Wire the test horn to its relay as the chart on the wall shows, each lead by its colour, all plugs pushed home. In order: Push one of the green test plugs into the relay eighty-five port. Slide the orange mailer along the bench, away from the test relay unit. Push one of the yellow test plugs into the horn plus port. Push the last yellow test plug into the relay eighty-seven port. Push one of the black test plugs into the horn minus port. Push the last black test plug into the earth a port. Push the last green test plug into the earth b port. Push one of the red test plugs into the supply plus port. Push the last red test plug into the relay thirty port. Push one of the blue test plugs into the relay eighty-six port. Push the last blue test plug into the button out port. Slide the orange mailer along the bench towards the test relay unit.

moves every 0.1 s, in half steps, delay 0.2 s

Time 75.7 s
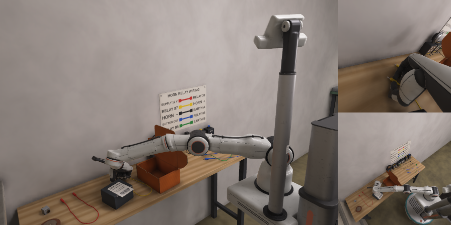C515 R412684547471595507523500597000t525550654i526579657m509562605r486557594l470556584e529606498

Rt504525486i505477485m500500495r500500496l501501496
Rt504523488i505478487m500500496r500500496l501501496
Rm500500496r500500496
Rt503521490i504481489m500500496r500501496l500501497
Rt504524487i505478486m500500496r499501496l500501497
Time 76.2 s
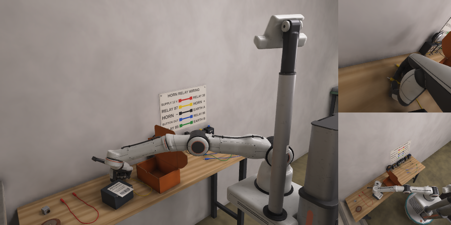C515 R412684546471596507523500597000t525553653i526577655m509562597r486557587l470557578e529606498

Rt504526485i505476484m500500496r499501496l500501497
R504496501t505528484i506475483m500501496r499501497l500501497
R504490501r500502497l500501498
R498470502t504526485i505476484m500502498l500501498
R489442506502500502500t504522488i505479487m500501497r500502498l500501498
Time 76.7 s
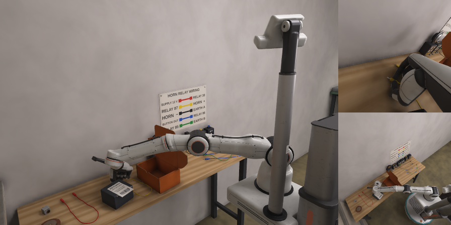C515 R412684547471596507523500597000t524554653i526578656m509563591r486558581l469559573e529605498

R491412509503500507500t503518491i504483490m500501496r499501497l500501497
R497390506507500509500t503514493i503486492m500501497r499501497
R506370499510502512500t503513494i503487493m500501500r499502499l500501500
R515368492510502512500t502512494i502489493m500500501l500500501
R524368488512504514500t502513493i502487492m500499502r500501501l501499502
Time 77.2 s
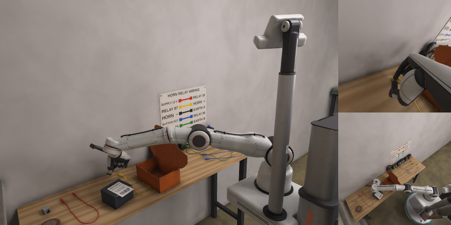C515 R409663548466594511524497597000t524553654i527578656m509565586r485560577l468560570e530598498

R529370484512504514500t503517491i503484490r500500501
R531370483512502514500t504519489i504481488
R531372483512502514500t504522487i505479486m500500501
R529372484512502514500t504525485i505477484
R524372488512500514500t505528483i506474482
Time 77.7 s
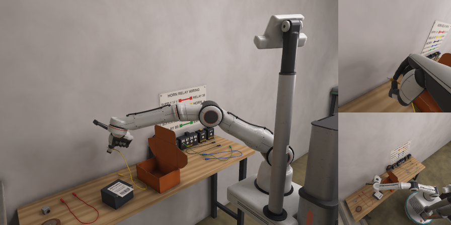C515 R415627545454586521527490596000t525553654i526578656m509564588r485561579l468560572e542570494

R520370489512500514500
R518370491510498516500
R515368492510498516500
R515368494510498516500t505526484i506475483
R513372494510496516500t504523487i505479486m500500499
